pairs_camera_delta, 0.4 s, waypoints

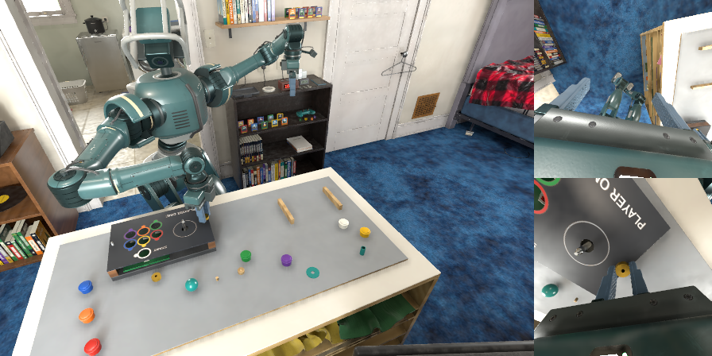R -201 120 920, 3 80 59, 24 -58 78, 23. L 105 -378 1206, 2 81 58, -3 58 -81, 110. Base. Camera 1573, -2 -81 -58

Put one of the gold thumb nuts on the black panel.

R: position x=+0 y=+2 z=+1 rotation rx=+0.0 ry=-0.1 rz=-0.1 grip=-23 | L: position x=+0 y=+0 z=+0 | base forward=+0 left=+0 turn_left=+0.0
